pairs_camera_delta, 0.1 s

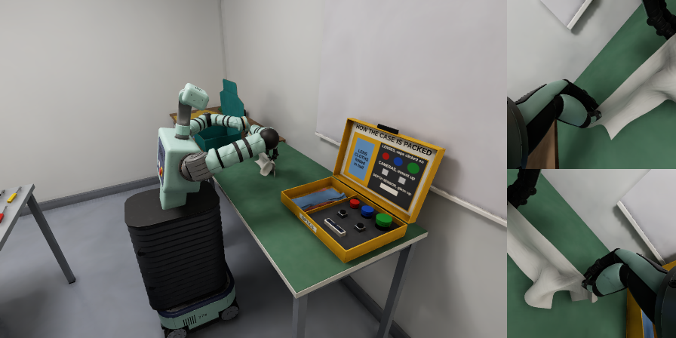R 103 -59 1519, 4 89 46, 91 -22 36, 0, tips 13 35 103, 18 47 105, 3 48 104. L 34 -127 1656, 4 88 46, -91 22 -35, 0, tips 14 -35 103, 17 -47 104, 4 -48 104. Base. Camera 1556, -4 -89 -46

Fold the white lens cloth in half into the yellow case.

R: position x=+13 y=+13 z=+13 rotation rx=+0.1 ry=+0.0 rz=-0.1 thumb thumb_x=+1 thumb_y=+6 thumb_z=-2 index index_x=+0 index_y=-5 index_z=-2 middle middle_x=+0 middle_y=-2 middle_z=-1 | L: position x=+13 y=+13 z=+12 rotation rx=+0.1 ry=+0.1 rz=-0.1 grip=-1 thumb thumb_x=+1 thumb_y=-4 thumb_z=-1 index index_x=-1 index_y=+3 index_z=-1 middle middle_x=+0 middle_y=+1 middle_z=+0 | base forward=+0 left=+0 turn_left=+0.0
